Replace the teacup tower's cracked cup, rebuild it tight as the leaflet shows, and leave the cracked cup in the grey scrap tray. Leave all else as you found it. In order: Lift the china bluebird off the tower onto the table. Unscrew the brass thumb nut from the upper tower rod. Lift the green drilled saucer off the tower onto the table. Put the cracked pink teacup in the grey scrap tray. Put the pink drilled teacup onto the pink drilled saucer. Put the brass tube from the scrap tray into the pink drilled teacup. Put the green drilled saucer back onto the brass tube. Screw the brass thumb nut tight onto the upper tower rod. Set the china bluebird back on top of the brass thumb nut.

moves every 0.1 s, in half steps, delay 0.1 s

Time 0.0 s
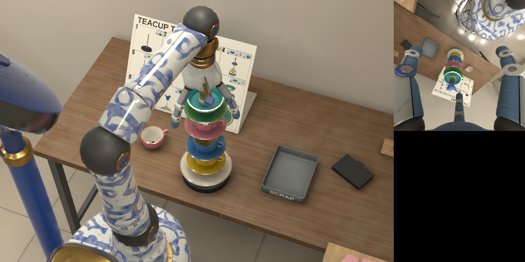C551 R497788502500600500406500535142t500418647i571541647m429541647e451748439

hold
R500502504500502500500t500506500i495497500m505497500
R501504512500506500500t500512500i490494500m510494500
R502506519500514500500t500511500i490494500m510494500
R501506521500520500500t500509499i491495499m509495499
R501508521500528500500t500506500i491495500m509495500
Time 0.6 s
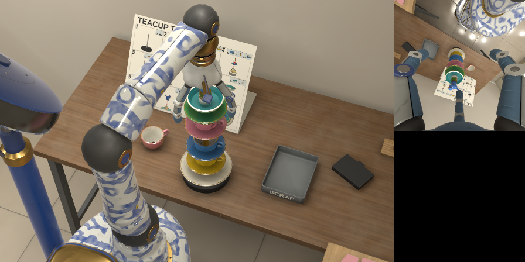C551 R497789505500600500410500543121t500431647i559534647m441534647e452748441

R502508523500534500500t500505500i490495500m510495500
R501508525500538500500t500506500i490494500m510494500
R501508528500538500500t500507500i490494500m510494500
R501508525500538500500t500508500i490494500m510494500
R501510525500538500500t500508500i490494500m510494500
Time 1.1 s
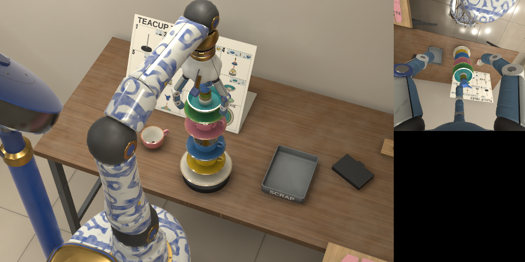C551 R497791511500600500429500570091t500442647i544526647m456526647e455747446

R501510525500538500500t500508500i490494500m510494500
R502508526502538501500t500508500i490494500m510494500
R501508528502538501500t500508500i495497500m505497500
R500508527501538498500t500511500i496498500m504498500
R501510525501538498500t500512500
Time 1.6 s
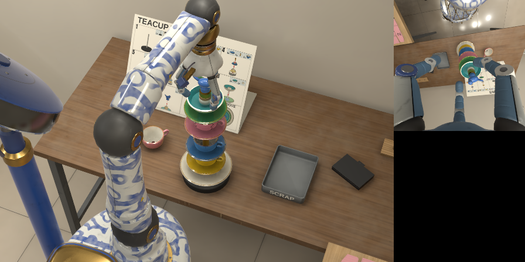C551 R498793518500600500457500591065t500455647i533519647m467519647e457747450

R501510525500538500500t500503499i494496498m506496498
R501510528500538500500t500511497i483490494m517490494
R502510530500538500500t500502500i498499500m502499500
R502512530500538500500t500511498i492496498m508496498
R500514534500538500500t500498502i509505503m491505503
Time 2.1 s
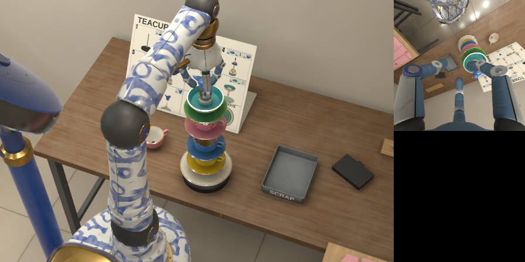C551 R498796526500600499492501600043t500466646i524514645m476514645e461748456

R501514537502538501500t500498501
R501514537502538501500
R501514537500538500500
R502514539501538498500t500499500
R502516539501538498500
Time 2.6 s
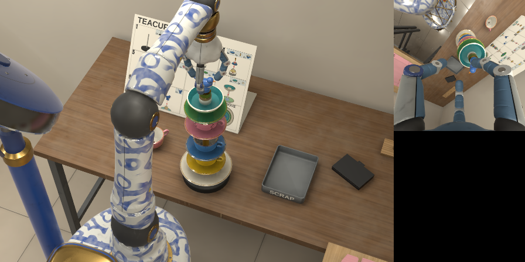C551 R498800536500600500526500596055t500464647i531518647m469518647e465749463

R501516537500538500500
R501514532500536500500
R502512530502532501500
R502512526502524501500
R502510521501514498500
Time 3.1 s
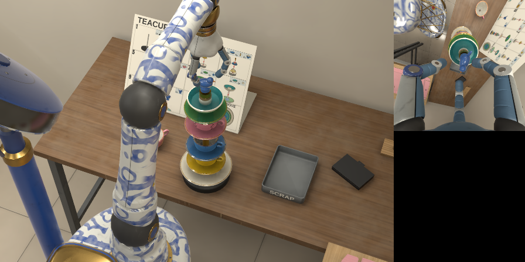C551 R499804544499600500554501584055t500464647i531518647m469518647e468751471

R500508513501506498500
R499502506
hold
hold
R500502500
R500508500
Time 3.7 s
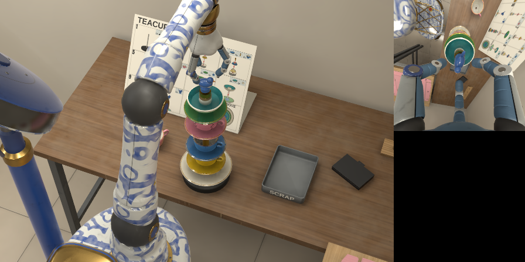C551 R499805546500600500556500583055t500464647i531518647m469518647e468751472

R500516500
R500530500
R500542500
R500550500
R500548500
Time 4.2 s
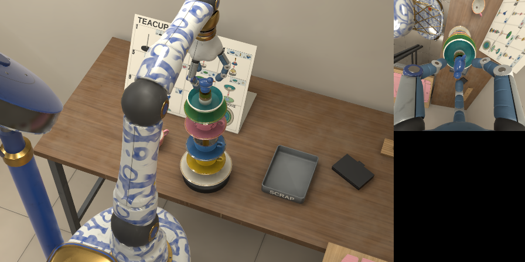C551 R499812547500600500556500583055t500464647i531518647m469518647e468751472

R500536500
R500524500
hold
hold
R500500500
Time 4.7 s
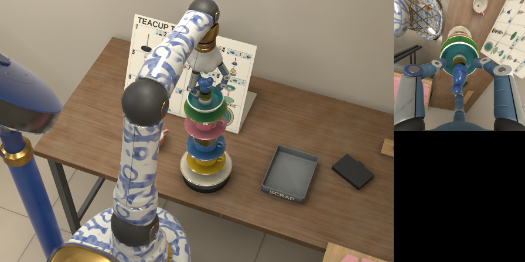C551 R499819547500600500556500583055t500464647i531518647m469518647e468751472

hold
Rt500503500i497499500m503499500
Rt500505500i495497500m505497500
Rt500505500
Rt500505500i495497500m505497500
Rt500505500i495497500m505497500
Rt500505500i495497500m505497500
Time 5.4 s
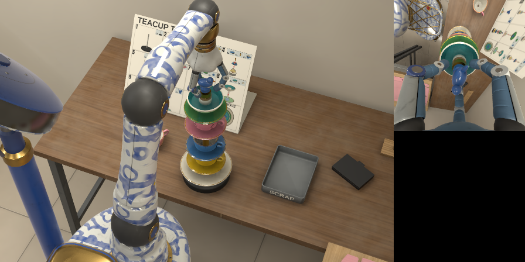C551 R499819547500600500556500583042t500470646i525514647m475514647e468751472

Rt500505500i495497500m505497500
Rt500505500i495497500m505497500
Rt500505500i495497500m505497500
Rt500505500i495497500m505497500
Rt500505500i495497500m505497500
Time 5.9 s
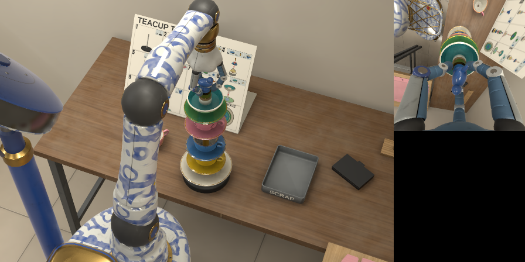C551 R499819547500600500556500583026t500478646i518510647m482510647e468751472

Rt500505500i495497499m501500499
Rt500501500i498499499m503498499
Rt500509495i486492492m515491492
Rt500518490i476486484m527485483
Rt500522488i472484480m530483479
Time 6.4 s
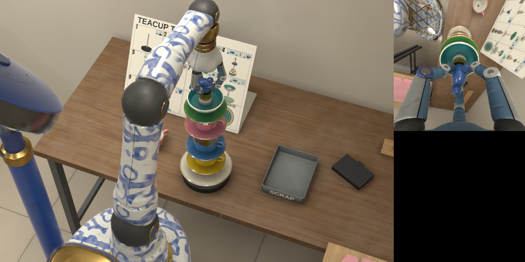C551 R499820547500600500556500583019t500483646i515508646m484509647e468751472

Rt500521488i472485480
Rt500521488i472486480m529483479
Ri471486480
Rt500522487i471486479m530482478
Ri470485478m531482477
Rt500523487
R501494498t500523486i469485477m532482476
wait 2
R500498500
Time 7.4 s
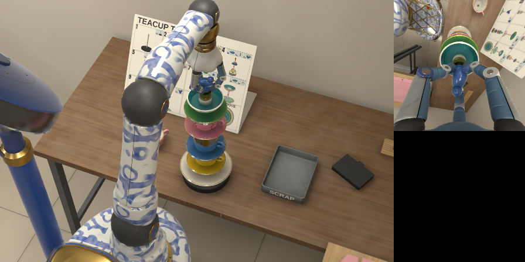C551 R499819547500600500556500583017t500484645i514507646m484509646e468751472

hold
hold
R500496500
R500490500
R500486500
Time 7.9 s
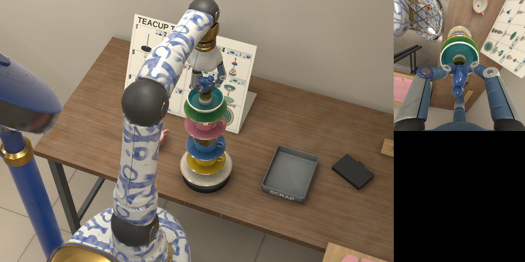C551 R499818547500600500556500583017t500484645i514507646m484509646e468751472

R500484500
R500482500t500522487i468486477m532480475
R500478500
R500478500
R501482498
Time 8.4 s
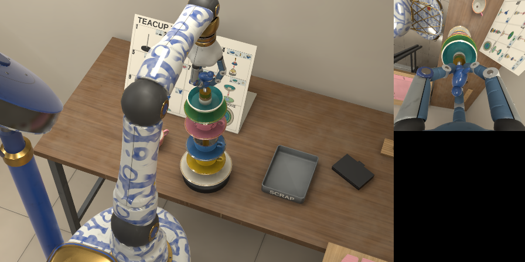C551 R499813547500600500556500583017t500484645i513508646m483508647e468751472

hold
R500496500
Ri470484478m534483475
hold
hold
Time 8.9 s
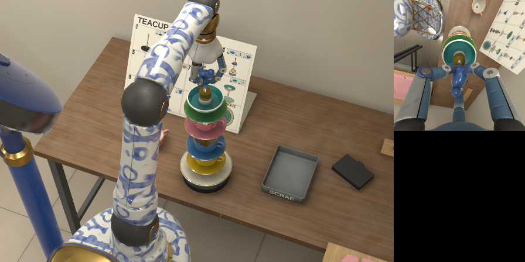C551 R499812547500600500556500583017t500484645i513509646m483508647e468751472

hold
R500502500
hold
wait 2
R512496499500502500500t499518491i475487483m530485480
R526494498500504500500t499515492i478489486m527488483
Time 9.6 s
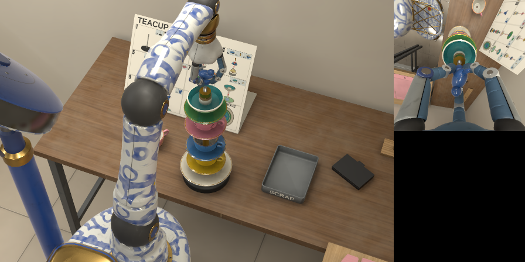C551 R499812547500600500556500583017t500484645i513509646m483509647e468751472

R551500493500510500500t499513494i481491489m524489486
R572510487500518500500t499511494i482492490m522490487
R587526480500528500500t499510495i483493491m521491488
R594542474500534500500t499510496i484493492m520491489
R592558469500538500500t499509496i485494492m519492490
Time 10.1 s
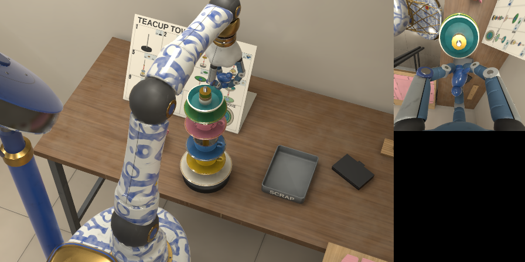C551 R516815543500600500569500572019t500483645i514509646m483509647e475753475

R588566469500538500500t499509496
R582570468499538497500t499509496i486494493
R580576467499538497500
R576578465501538498500t499508497m518493491
R575580464501540498500
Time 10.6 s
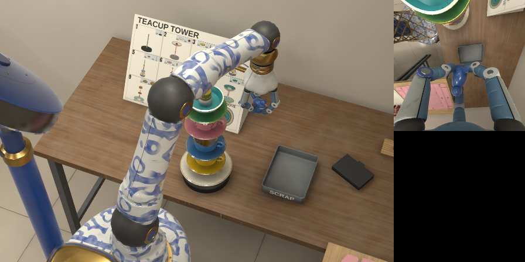C551 R538834535499600500590501544019t500483646i514509646m484509647e484758479

R574580466501540498500
R571582467501538498500
R569584466501538498500e552532513
R567584465498538499500
R567584465498538499500
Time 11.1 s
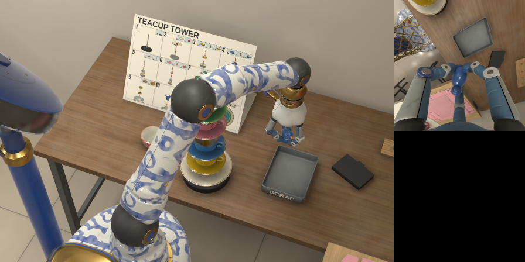C551 R558856526499600500600501510019t500483646i514509646m484509647e497766484

R567584467501536498500
R567586467501538498500
R567588467501538498500t499508496i487495493
R562588471501536498500
R560590470501538498500
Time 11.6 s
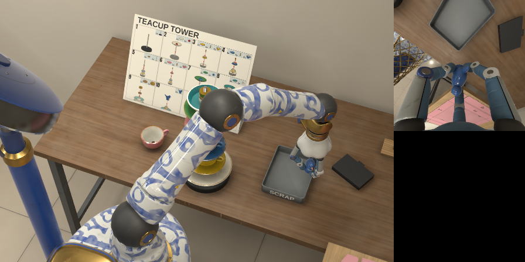C551 R575879518499600500597501475019t500483646i515509646m484510647e512781488

R559592472501538498500
R556596475501536498500
R547596479499530497500
R533592483499524497500
R517580493501514498500t499507497
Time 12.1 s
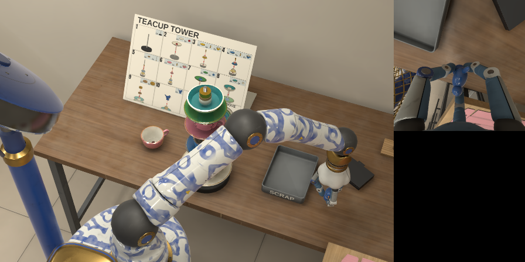C551 R590904511499600499585500447019t500483646i515509646m484510647e525802490

R505562498t499507497
R499540502t499507497m517491491
R499522502t499507497
R499510502
hold
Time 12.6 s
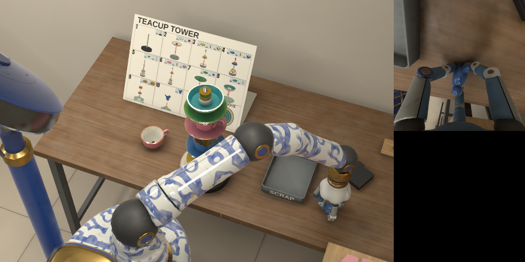C551 R591916510500600500582500443019t500483646i515509646m484509647e527808490

hold
R500500500
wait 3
Rt499505498i492497497m511495495
R499502502500498500500t500501500i499499500m502499500
Rt500499500i501500500m499500500
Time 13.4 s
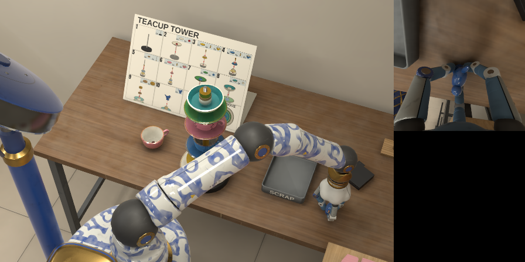C551 R591916510500600500583500444020t500482646i515509647m484509647e527808490

R499502502500500500500t500499500i501501500m499501500
R500502500t500498500i501502500m498501500
Rt500498500i502502500m498501500
Rt500492500i507505500m493504500
Rt500485500i514509500m487508500
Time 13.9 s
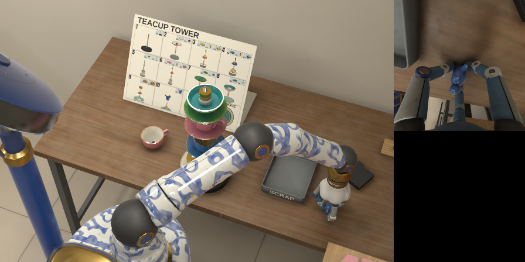C551 R591916510500600500583500444027t500478646i518510646m481511646e527808490

Rt500477499i520512499m480512499
Rt500478499i521512499m480512499
Rt500489500i517510499m484509499
Rt500501500m498501500
Rt500506501m505497501
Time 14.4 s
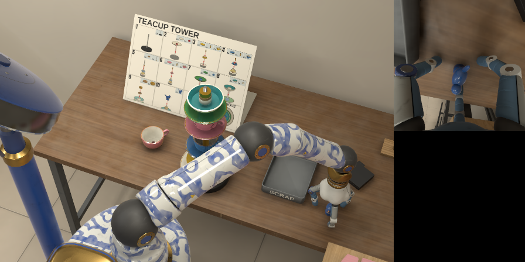C551 R591916510500600500583500444079t500455646i543525645m459524646e527808490

Ri498499501
Rt500500501i500500501m501499500
R500496500t500505499i491495501m506496499
R500488500t500510498i486492499m512493498
R500470500t500512497i483490498m515492497
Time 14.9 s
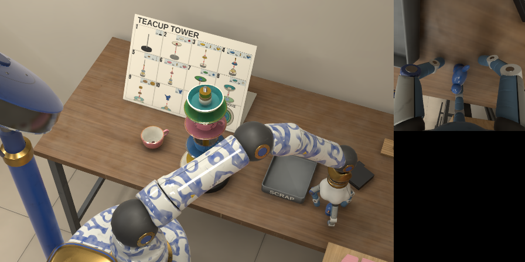C551 R591915510500600500583500444061t500464646i537521646m468518646e527808490

R500448500t500496501i498499501m498501501
R499432502
R497430501500502500500
R489430503500504500500
R473426509500506500500m498501500
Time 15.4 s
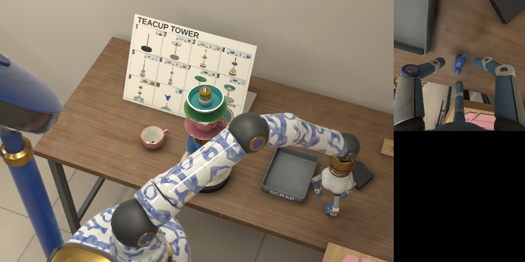C551 R590899511500600500582500443063t500460647i534520647m466519646e523797489

R456422516500510500500
R443416523499514502500
R438414524499516502500
R435414525499516502500
R434416527499514502500
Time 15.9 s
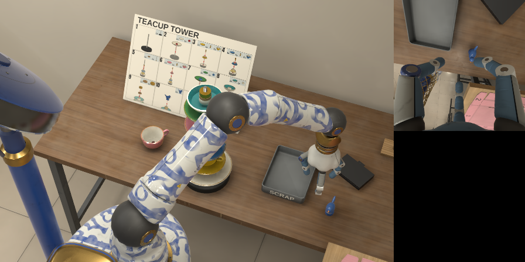C551 R576878516500600500575500433064t500460647i534520647m465520646e508778490

R433416526499516502500
R433418526499516502500
R433420526499516502500
R432420528499516502500
R432420528500516500500
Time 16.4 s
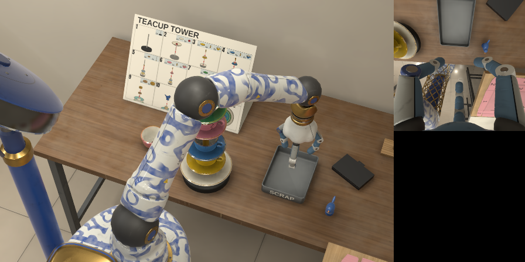C551 R558856523500600501564500423064t500460647i534520647m465520646e491764487

R430420527500518500500
R430420527499524502500
R429420529499530502500
R428422530499534502500
R426426530497534501500
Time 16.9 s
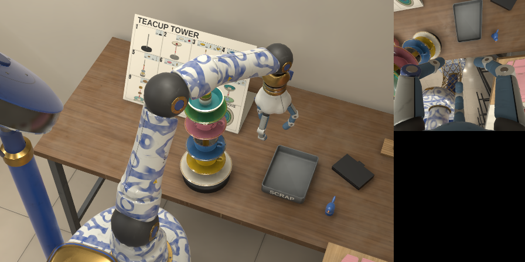C551 R539835530500600501544500410064t500460647i534520647m465520646e476756481

R425428531499532502500
R423430532500532500500
R420434533500532500500
R417440534499534502500
R414448537499534502500
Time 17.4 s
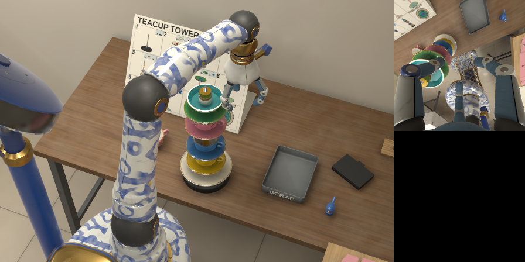C551 R518817538501600500516500401064t500460647i534520647m465520646e467752475

R413464538499530502500
R421486536500524500500
R438504529502516501500
R460514517501508503500
R479514510
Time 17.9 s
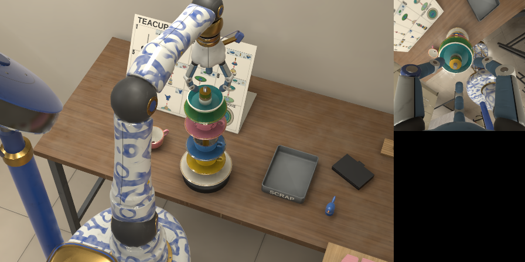C551 R500814546500600500497500400064t500460647i534520647m465520646e462751474

hold
R499502502500500500500
hold
R500500500
R500504500t500505500i496497500m504498500
R502510501t500510500i491494500m509495500
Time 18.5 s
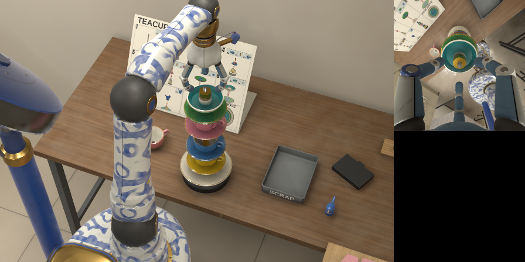C551 R499815547500600500497500400062t500461647i534520647m466520646e462751474

R502520501t500503500i498499500m502499500
R502532501t500505499i493496498m506496499
R503538499t500504500i496498500m503499500
R503532499t500505500m504498500
R500520500t500501500i500500501m501500500
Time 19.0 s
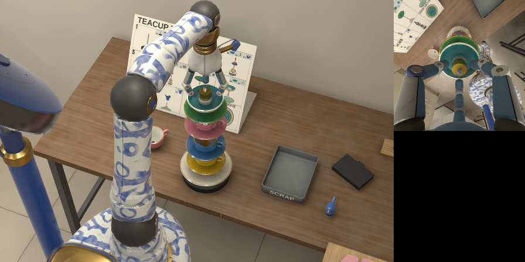C551 R500823547500600500497500400044t500470647i526515647m473516646e462752475

Rt500504499i494497498m506497499
Rt500501500i499499500m501500500
Rt500501500i497498499m501499500
Ri501501501
Rt500504500i497498500m503498500
R500500500500498500500t500509500i497498500m508495500
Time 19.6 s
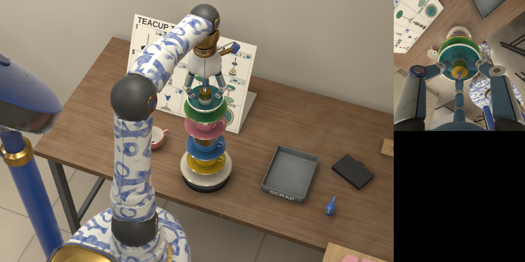C551 R499824547500600500497500400038t500473646i523513646m476514646e462752475

R500500500500494500500t500507500i496498500m508495500
R500500500500490500500t500504500i496498500m503498500
R501500498500482500500t500499500i496498500m499501500
R501500498500464500500t500503499i497498499m505498498
R500500500500440500500t500508497i493495497m511495496
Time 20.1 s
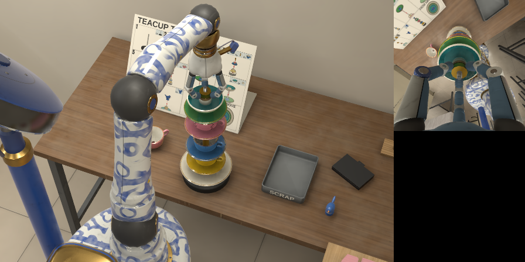C551 R499824547500600500512500401029t500478647i518511647m479511647e462752475

R499500502500414500500t500510496i493495496m512494495
R500500500500396500500i493494496
R503498499500388500500t500507497i494493496
R503498499499388502500t500508497i493492496m513497495
R502498501499388502500t500509496i492492495m514496494
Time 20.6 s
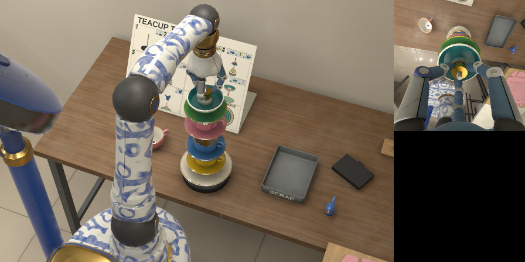C551 R499824547500600500586500449027t500479646i518512646m480509646e464752475

R502500501500388500500t500511496i491491495m515495494
R500500500500386500500t500511495i490491494m516495493
R502498501500388500500
R502498501500388500500
R502498501500386500500
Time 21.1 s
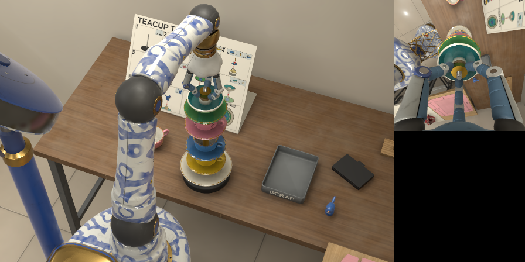C551 R499824547500600500589500546026t500479646i518511646m481510646e465751474

R502498501499388502500
R502498501499388502500
R501500503500386500500
R499498502500386500500
R500498500500386500500
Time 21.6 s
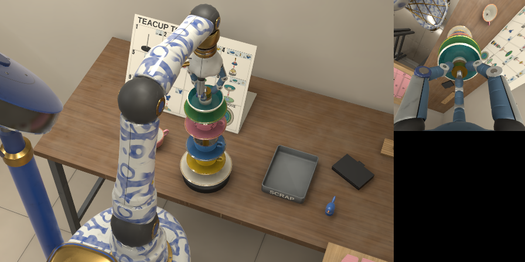C551 R499824547500600500507500600026t500479646i519510646m482510646e467751473

R500500500499386502500
R500498500499388502500m513494494
R500498500500388500500
R500498500500388500500
R500498500500388500500
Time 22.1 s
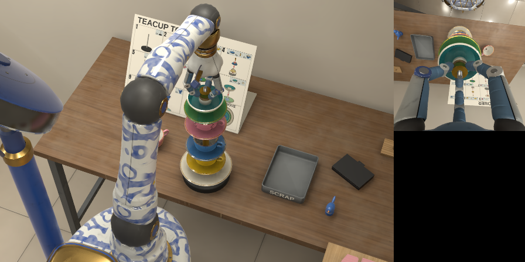C551 R499824547500600500418500557026t500479646i519511646m482510646e468751473

R500498500500388500500
R500498500500388500500
R500498500500388500500
R500498500499388502500
R501498498500388500500
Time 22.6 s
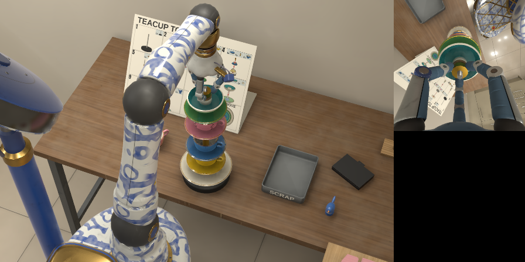C551 R499824547500600500408500461026t500479646i519511646m482510646e469752473

R501498498500402500500
R501498498500446500500
hold
R501498498500498500500
hold
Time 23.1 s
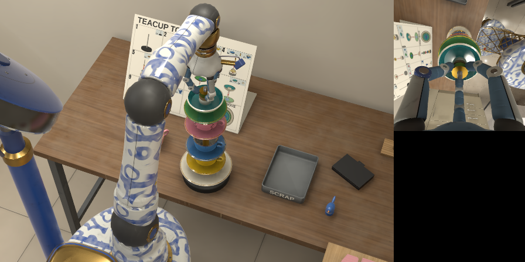C551 R499824547500600500435500424026t500480646i519511646m482510646e470752472

hold
R501498498500506500500t500506498i493494497m508496497
R501498498500512500500t500501500i499499500m502499500
R500498500500530500500t500499500i501500500m499500500
R502500501500552500500t500499500i501501500m499501500
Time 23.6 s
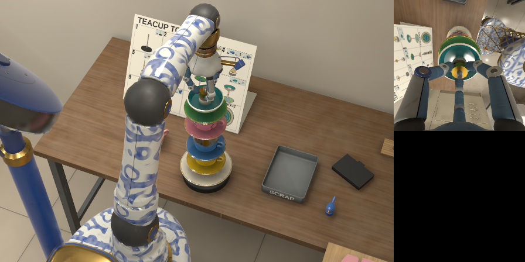C551 R499824547500600500427500431029t500478647i520511647m481511647e470752472

R503500499500578500500t500498499i501501499m498501499
R501500498500598500500t500498499i501502499m498501499
R498500499500606500500t500497500i503502500m497501500
R500500500500608500500i502501500m498501500
R500500500498610499500t500498500m498501500
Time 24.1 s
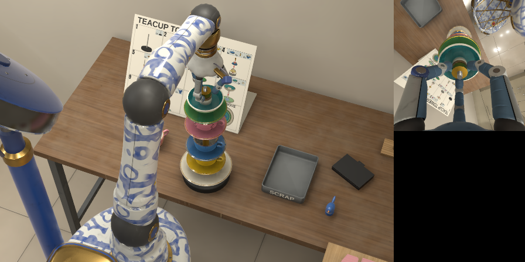C551 R499824547500600500400500509035t500475646i523513646m477513647e469751472

R500500500498610499500t500498500i501501500
R500500500500612500500
R500500500501612498500
R500498500500610500500
R500500500500608500500
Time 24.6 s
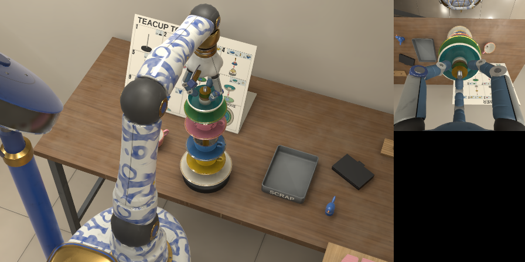C551 R499824547500600500455500589038t500473646i524514646m476513646e467751473

R500500500500608500500
R500500500500610500500
R500498500500610500500
R500500500500610500500
R500500500500610500500
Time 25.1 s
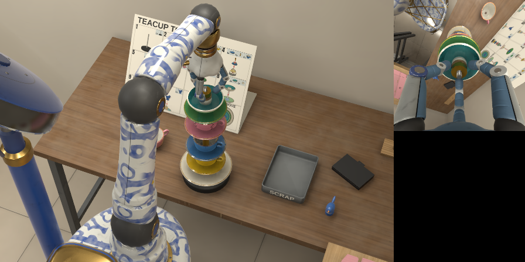C551 R499824547500600500550500587038t500473646i524514646m476513646e466751474

R500500500500610500500
R500500500500610500500
R500500500501610498500
R500498500501610498500
R500498500500608500500
